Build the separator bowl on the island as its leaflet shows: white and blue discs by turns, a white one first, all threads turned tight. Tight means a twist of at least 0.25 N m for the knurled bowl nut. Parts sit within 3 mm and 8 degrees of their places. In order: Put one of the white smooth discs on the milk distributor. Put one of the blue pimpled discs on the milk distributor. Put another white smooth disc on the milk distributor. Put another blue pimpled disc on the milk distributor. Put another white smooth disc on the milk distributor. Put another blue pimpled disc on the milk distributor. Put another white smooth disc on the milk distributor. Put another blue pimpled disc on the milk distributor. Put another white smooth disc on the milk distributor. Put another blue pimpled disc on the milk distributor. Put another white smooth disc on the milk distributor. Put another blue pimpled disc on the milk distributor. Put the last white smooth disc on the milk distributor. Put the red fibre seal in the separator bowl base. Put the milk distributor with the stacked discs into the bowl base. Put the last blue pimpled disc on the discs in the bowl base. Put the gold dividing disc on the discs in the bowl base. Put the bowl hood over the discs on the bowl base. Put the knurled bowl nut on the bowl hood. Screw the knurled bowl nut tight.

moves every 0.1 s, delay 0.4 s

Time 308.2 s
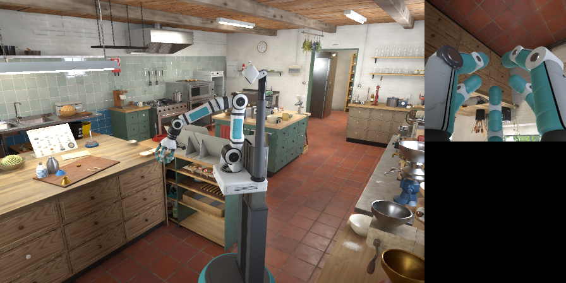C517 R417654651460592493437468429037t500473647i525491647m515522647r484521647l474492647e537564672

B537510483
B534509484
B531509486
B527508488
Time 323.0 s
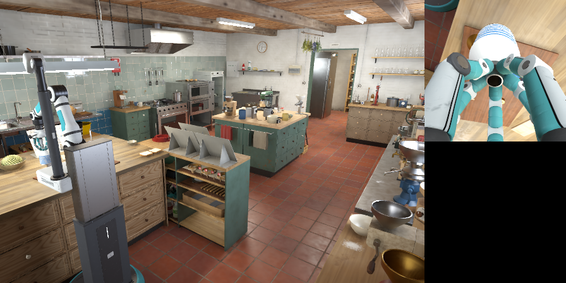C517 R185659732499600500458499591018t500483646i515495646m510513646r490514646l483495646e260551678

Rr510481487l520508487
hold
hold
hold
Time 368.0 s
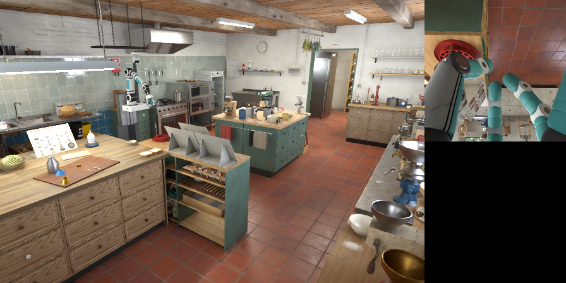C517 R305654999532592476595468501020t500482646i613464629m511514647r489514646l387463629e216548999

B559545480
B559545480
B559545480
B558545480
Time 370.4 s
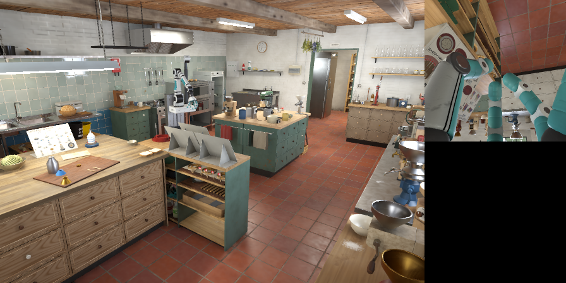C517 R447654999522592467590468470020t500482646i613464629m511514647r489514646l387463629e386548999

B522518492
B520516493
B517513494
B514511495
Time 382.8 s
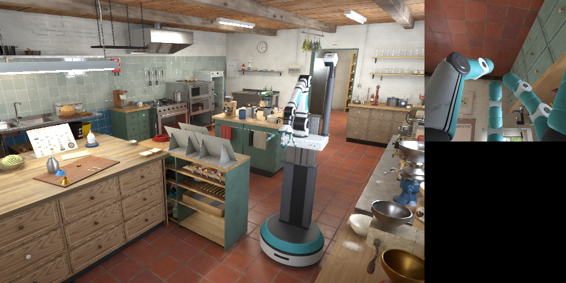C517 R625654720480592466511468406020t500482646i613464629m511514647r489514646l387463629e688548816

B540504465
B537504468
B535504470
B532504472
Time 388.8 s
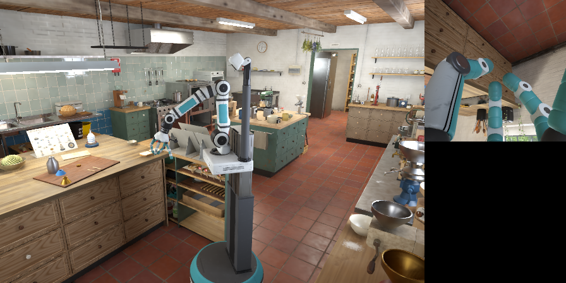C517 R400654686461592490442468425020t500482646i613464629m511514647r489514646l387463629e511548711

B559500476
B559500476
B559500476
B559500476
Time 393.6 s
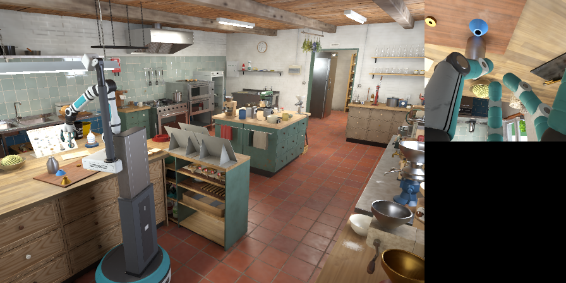C517 R210654765463592510414470459020t500482646i613464629m511514647r489514646l387463629e317548727

R479540516505470494500
R479540516505470494500
R479540515505470494500
R478540515505470494500
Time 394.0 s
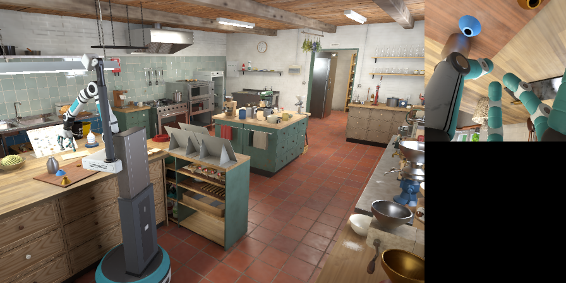C517 R200671772470595501437480425020t500482646i613464629m511514647r489514646l387463629e294551737

R478540515504471494500
R478540515504471495500
R478540515505470495500
R479540515505471494500
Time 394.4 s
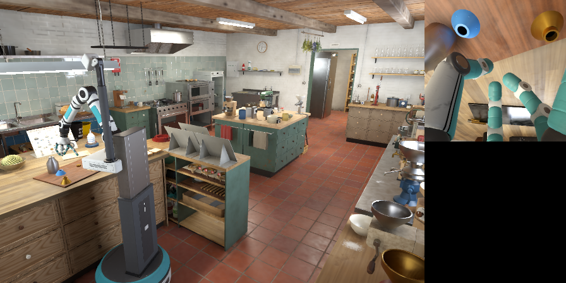C517 R190690779481598496476491403020t500482646i613464629m511514647r489514646l387463629e273562748

R480539514505473495500
R485534510504480497500
R492527506502488498500
R498514503501495499500
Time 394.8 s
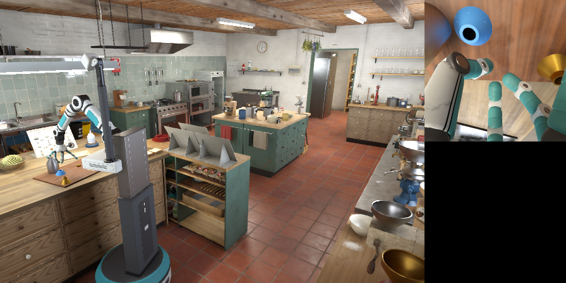C517 R180708786493600496522497402020t500482646i613464629m511514647r489514646l387463629e255579756

R501504501501499501500
R501499500
hold
R501499500500500500500
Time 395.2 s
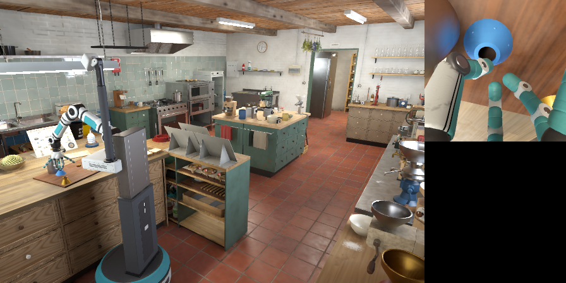C517 R173724790501600499551499414020t500482646i613464629m511514647r489514646l387463629e245596759

hold
R501502500
R502507500
R502510500
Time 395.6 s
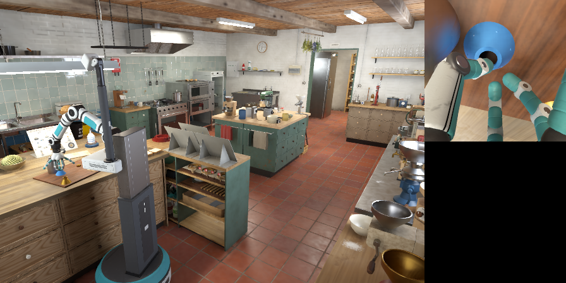C517 R173725790500600500552500415020t500482646i613464629m511514647r489514646l387463629e245596759

R502511500
R502508500
R501503500
hold
hold
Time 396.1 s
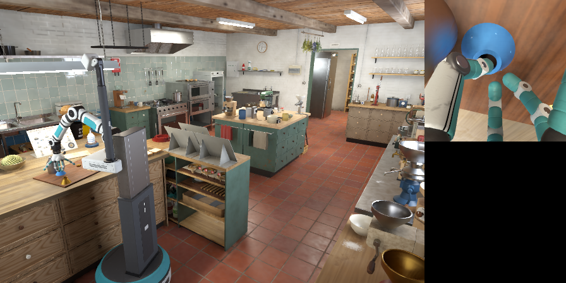C517 R173728790500600500552500415020t500482646i613464629m511514647r489514646l387463629e244598759

Rt500501501m499498500r501499501
Rt500504501m497496500r503497501
Rt500505500r503496500
Rt500506499m496495499r504495499
Rt500503498i499500501m498498498r502497498l500501501
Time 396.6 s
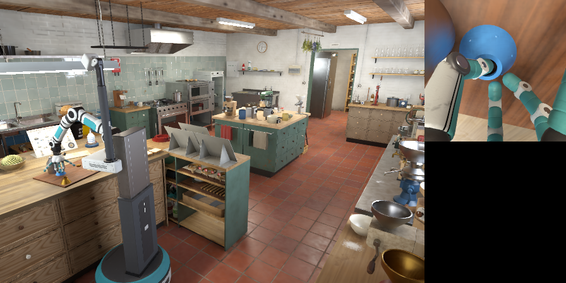C517 R173731790500600500552500415020t500482646i613464629m511514647r489514646l387463629e243600760

Rt500506497i498500502m497496497r503495497l502501502
Rt500508496i495501504m495494496r505494496l506502505
Rt500508496i494502505l506502505
R502498500i494502505r505494496l506502505
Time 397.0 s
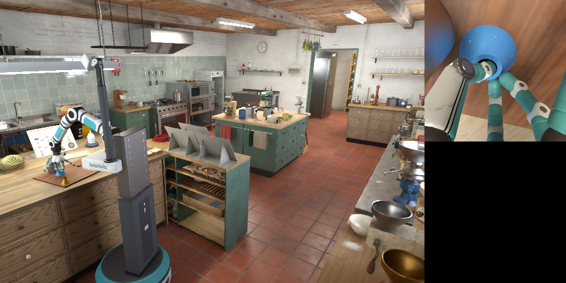C517 R173731790500600500552500415009t500488647i613464629m508510647r493511647l387463629e243600760

R505491499i494502505m495494496l506502505
R507482497i494502505l506502505
R508469496i494502504l506502504
R510459495499502500500i494502504l506502504
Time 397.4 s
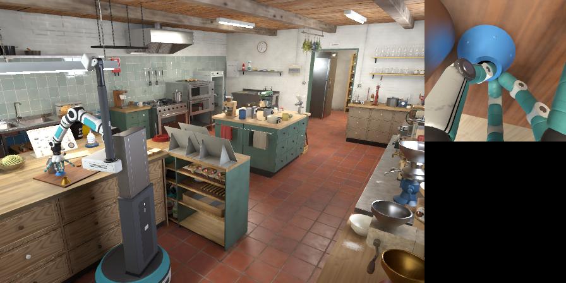C517 R173730790500600500552500415007t500489646i608465633m507510646r493510646l392465633e243600760

R516455491497510500500i493502504l506502504
R522456487495517500500i493502504l507502504
R526456485494520499500t500505497i493502504l506502504
R527457485494522499500i494502503l505502502
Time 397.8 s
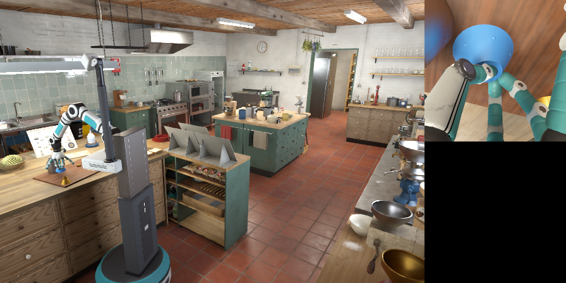C517 R176720789500600500552500414006t500490645i601467639m507509646r493509646l400467639e246593758

R527457484494522499500
R527457484494521499500
R526457484494521500500i498501501l502501501
R526457484494521500500
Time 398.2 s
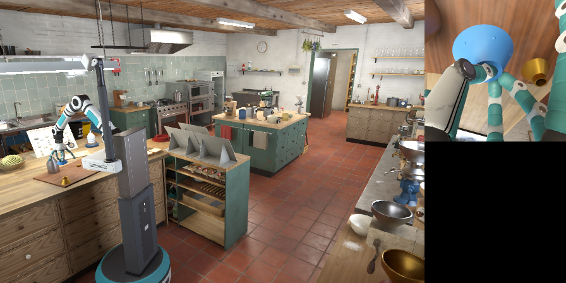C517 R185701782499600493528494404006t500490645i593470643m507509646r493509646l407470643e257577754

R527457484493521499500
R527457484493521499500
R527457484494521499500
R526458484494521499500
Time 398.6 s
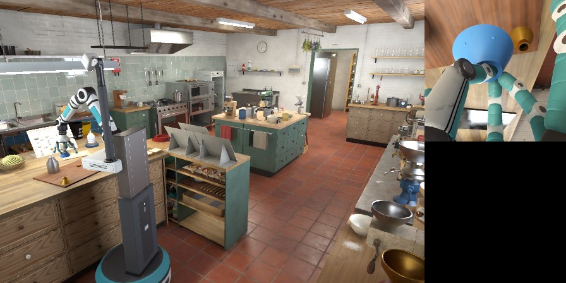C517 R196682775495599486496486401006t500490645i590471645m507509646r493509646l410471644e273562748

R523464487495518500500
R518472490496513500500m494495495r505495496
R510484495497507499500
hold
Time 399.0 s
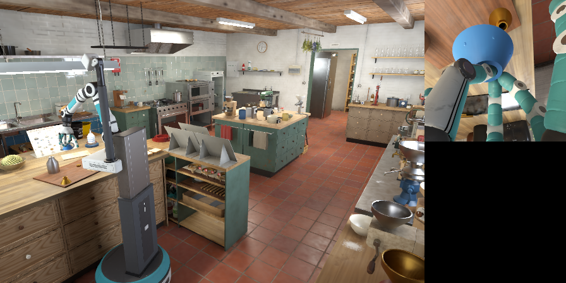C517 R208663767489597480465477409006t500490645i589471645m507509646r493509646l411471645e291553740

Rm496495497
hold
hold
B498500501
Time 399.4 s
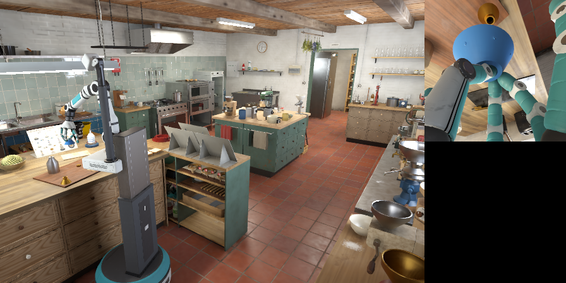C517 R214653763486596477450473418005t500490645i589471645m507509645r494509645l411471645e304549734

B495500502
B491500503
B488499504
B484499506
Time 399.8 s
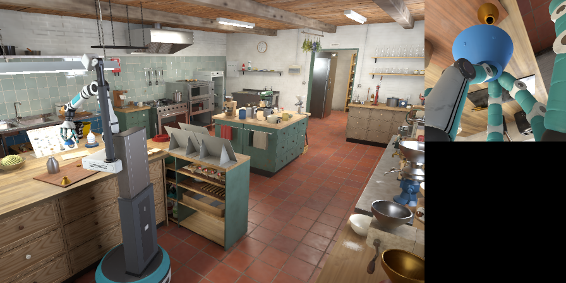C517 R214654763486596477450473418005t500490645i589471645m507509646r494509645l411471645e303549734

B480499508
B477499509
B474499510
B470499511
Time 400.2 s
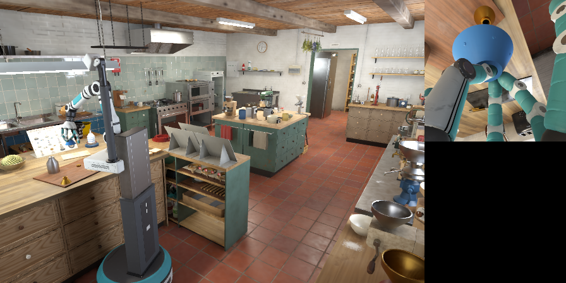C517 R217654761486596477451473417005t500490645i589471645m507509646r494509645l411471645e307549733

B467498512
R502499500 B464498514
B461498515
B457497516
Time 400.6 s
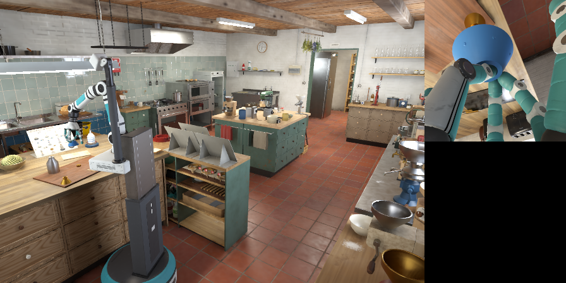C517 R227654754487596476453473416005t500490645i589471645m507509646r494509645l411471645e316549729

B454497517
B452497518
B450497520
B447497521
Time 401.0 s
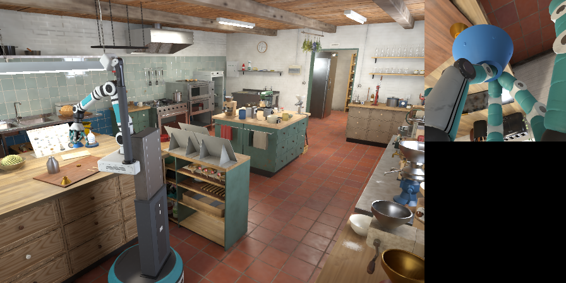C517 R241654745488596476457473414005t500490645i589471645m507509646r494509645l411471645e331549724

B444497521
B442497522
B439496523
Rt500504498r505495496 B437496524
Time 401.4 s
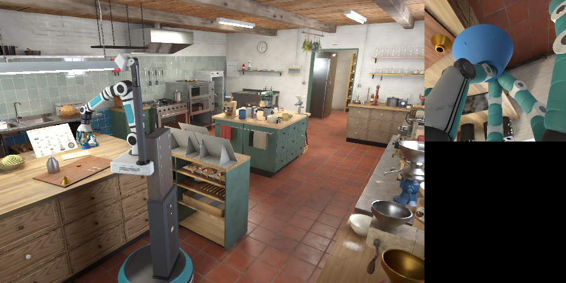C517 R261654734490596475462473411005t500490645i589471645m507509646r494509645l411471645e351549719

B436496524
B434496525
B432496526
B431495526
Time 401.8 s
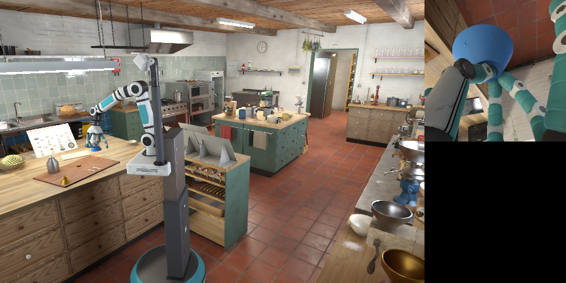C517 R286654722491596475469473409005t500490645i589471645m507509646r494509645l411471645e377549713

B430495527
B429495527
B428496527
B427495528
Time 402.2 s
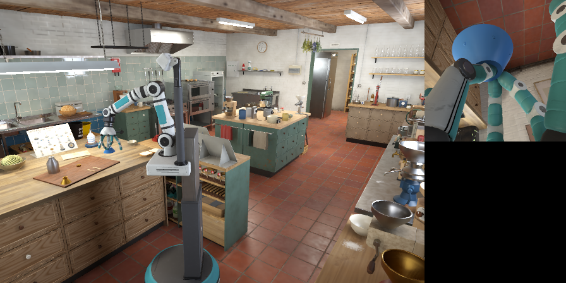C517 R315654711493596474476473407005t500490646i589471645m507508646r494508645l411471645e406549709

B426495528
B426495528
B425495528
B425495529
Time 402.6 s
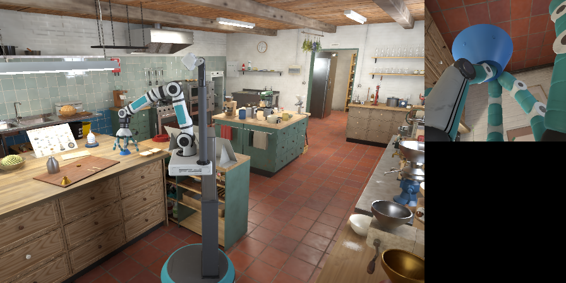C517 R347654701496596474484473405005t500490646i589471645m507508646r494508645l411471645e437549708

B426495529
B426495528
B427495528
B427495528
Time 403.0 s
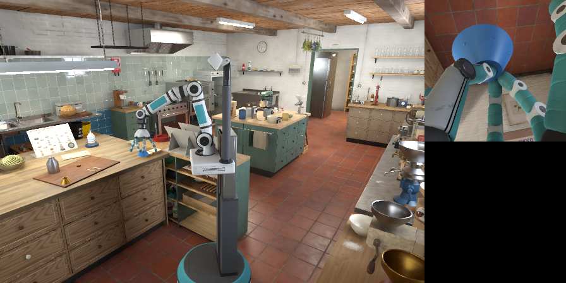C517 R381654695498596473492473404005t500490646i589471645m507508646r494508645l411471645e470549709

B428496527
B429496527
B430495527
B431495526
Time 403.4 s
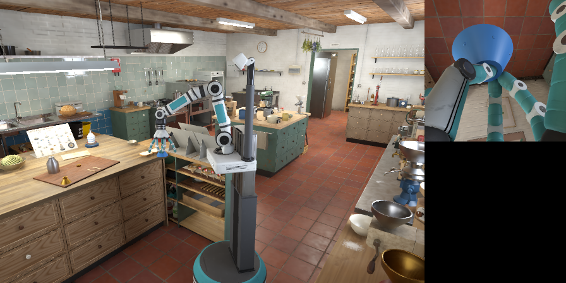C517 R415654690500596473501473404005t500490646i589471645m507508646r494508645l411471645e503549713

B433496525
B435496525
B437496524
B438496523
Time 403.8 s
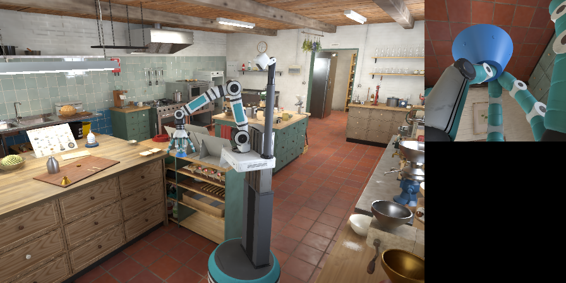C517 R448654690503596473509473404005t500490646i589471645m507508646r494508645l411471645e534549719

B440496523
B443497522
B445497521
B447497520
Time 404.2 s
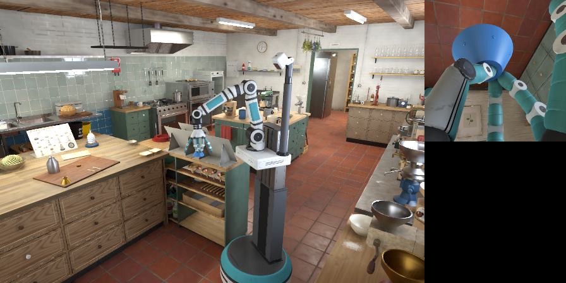C517 R479654691505596474516473405005t500490646i589471645m507508646r494508645l411471645e562549727

B450497519
B453497518
B456497517
B459498516
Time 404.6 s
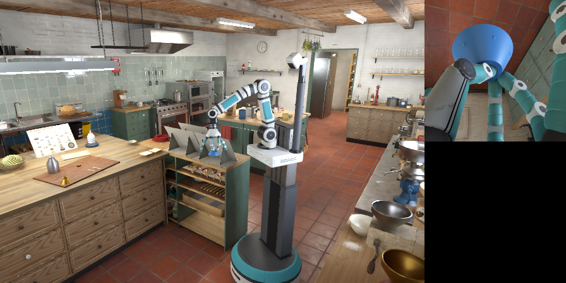C517 R505654695506596474523473406005t500490646i589471645m507508646r494508645l411471645e586549736

B462498514
B465498513
B468498512
B471499511
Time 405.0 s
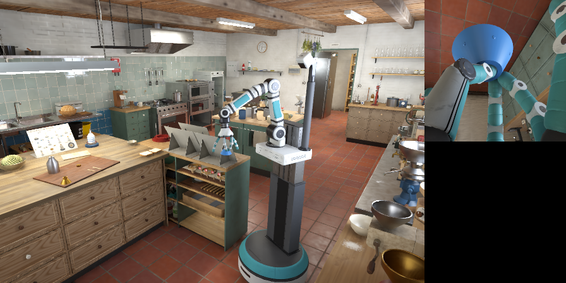C517 R526653699508596474528473408005t500490646i589471645m507508646r494508645l411471645e605549745

B475499510
B479499508
B482499507
B485499506
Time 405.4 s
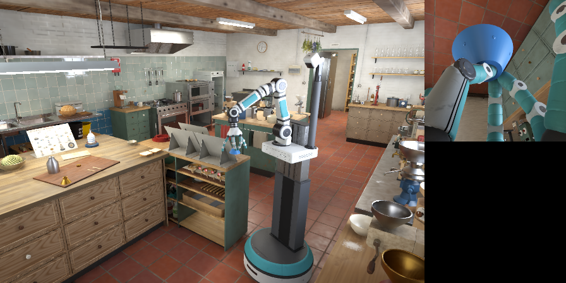C517 R541653703509596475531473409005t500490646i589471645m507508646r494508645l411471645e619549752

B489499504
B492500502
B496500501
B498500502
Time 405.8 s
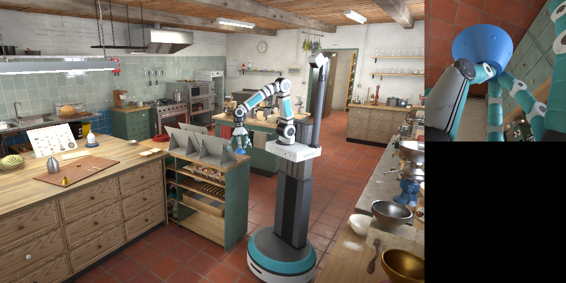C517 R551654705509596475534473410005t500490646i589471645m507508646r494508645l411471645e628549757

B496499504
B490499508
B484498512
B479496517
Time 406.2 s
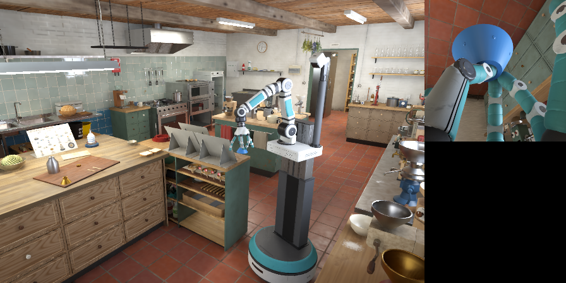C517 R554653706510596475534473410005t500490646i589471645m507508646r494508645l411471645e631549759

B475495521
B470495525
B465494528
B460493532
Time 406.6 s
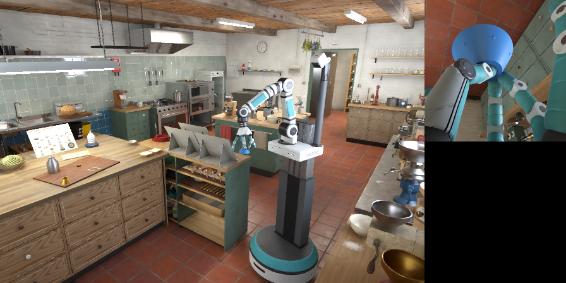C517 R559654706510596475537473411005t500490646i589471645m507508646r494508645l411471645e635549761

B456492536
B452491539
B449490542
B445489545
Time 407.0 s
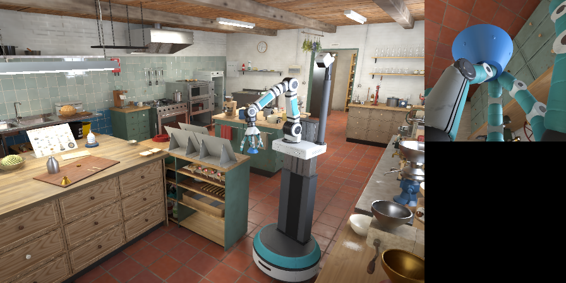C517 R575654708512596476544473414005t500490646i589471645m507508646r494508645l411471645e646549768

B442488548
B439487550
B436487552
B434487554
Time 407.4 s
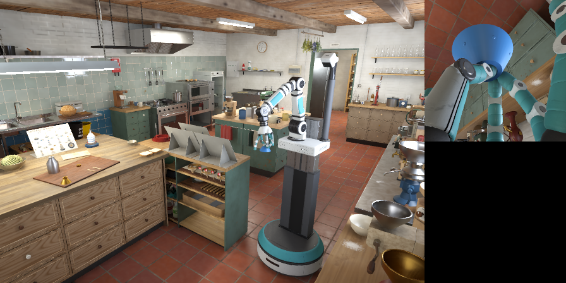C517 R600654714515596478554473420005t500490646i589471645m507508646r494508645l411471645e661549782

B433486556
B431485557
B430485558
B429485558
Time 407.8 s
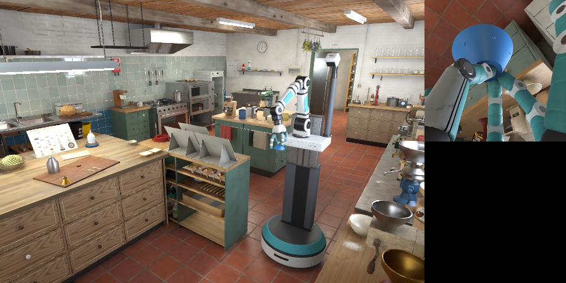C517 R630654726519596481566473430005t500490646i589471645m507508646r494508645l411471645e679549802

B429485559
B429485559
B429485558
B430486557
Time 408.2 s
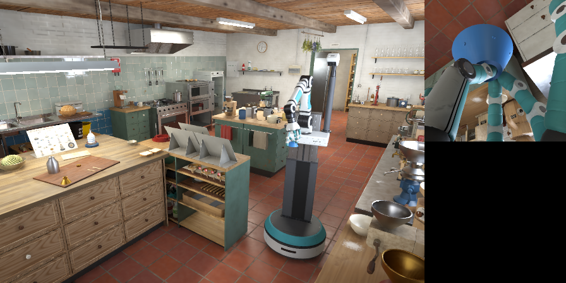C517 R660654745522596484578473443005t500490646i589471645m507508646r494508645l411471645e695549828

B431486557
B433486555
B435486553
Rt500506497r504496497 B437487552
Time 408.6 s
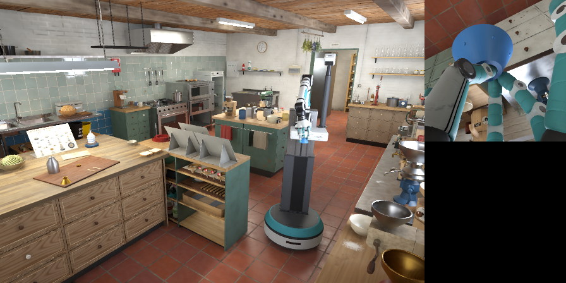C517 R688654769524596488587473458005t500490646i589471645m507508646r494508645l411471645e707549857

B440488550
B443489547
B446489544
B449490542
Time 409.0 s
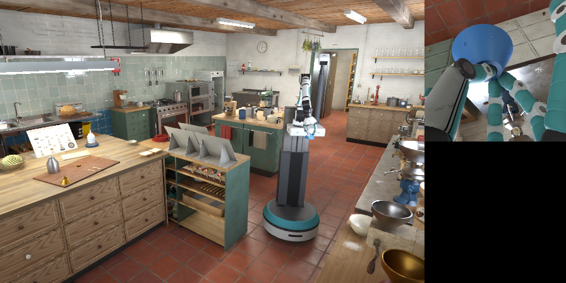C517 R709654796526596493593473473005t500490646i589471645m507508646r494508645l411471645e713549886

B453491539
B457492535
B462493531
B467494528
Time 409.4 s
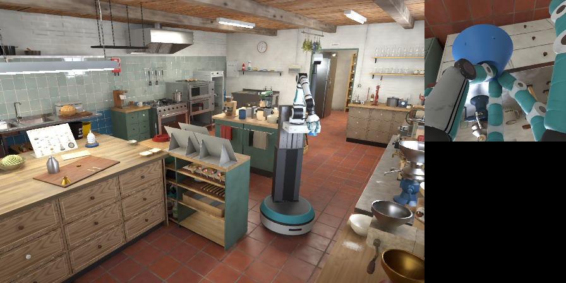C517 R723653821526596496595473487005t500490646i589471645m507509646r494508645l411471645e714549912

B471495524
B476496520
B481497515
B486498511
